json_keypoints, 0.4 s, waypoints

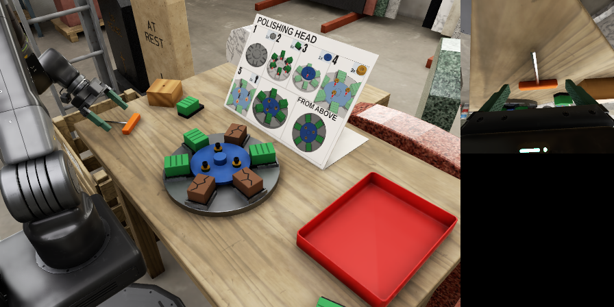R 326 335 36, 44 -51 -74, 76 65 0, 110. Base. Camera 67 -642 631, 44 63 -64, 79 -61 -6
{"arm": {"points": [274.1, 396.7, 124.5, 276.9, 293.2, 35.7, 375.9, 377.4, 35.8]}, "base": [0.0, 0.0, 0.000]}

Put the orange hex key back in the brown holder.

{"arm": {"points": [314.4, 349.2, 154.9, 286.8, 281.7, 39.6, 385.6, 366.2, 39.8]}}
